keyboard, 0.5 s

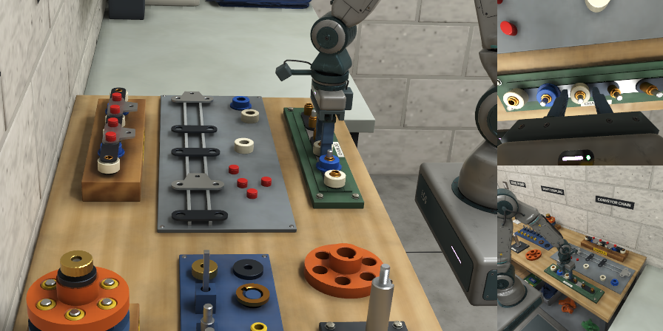R 176 666 1448, 0 100 0, -8 0 100, 46. Base. Camera 698, 2 44 90, 100 -5 0

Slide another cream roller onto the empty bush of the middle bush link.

> a49 r25 w9 z8
